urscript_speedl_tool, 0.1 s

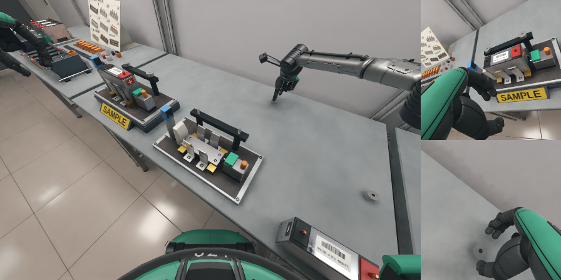R 311 388 570, 0 100 -1, 57 1 82, 46, tips 15 16 125, 24 77 125, 6 77 126, -10 40 66, -21 39 59. L -436 160 358, 0 100 0, -17 0 -98, 36, tips 15 -21 124, 24 -72 125, 7 -72 126, -10 -40 66, -22 -39 59. Base. Head 0 45. Camera 435, 0 79 61, 100 0 0

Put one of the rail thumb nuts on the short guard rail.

speedl(in_tool([0.006, -0.001, 0.080, 0.00, 0.00, 0.00]), a=5) # right
rq_move(132) # right
set_thumb([0.000, 0.000, 0.000]) # right
set_index([0.000, 0.000, 0.000]) # right
set_middle([0.000, 0.000, 0.000]) # right
set_ring([0.000, 0.000, 0.000]) # right
set_little([0.000, 0.000, 0.000]) # right
speedl(in_tool([0.000, 0.000, 0.000, 0.00, 0.00, 0.00]), a=5) # left
rq_move(158) # left
set_thumb([0.000, 0.000, 0.000]) # left
set_index([0.000, 0.000, 0.000]) # left
set_middle([0.000, 0.000, 0.000]) # left
set_ring([0.000, 0.000, 0.000]) # left
set_little([0.000, 0.000, 0.000]) # left
set_base([0.000, 0.000, 0.00])
set_head([0.00, 0.00])
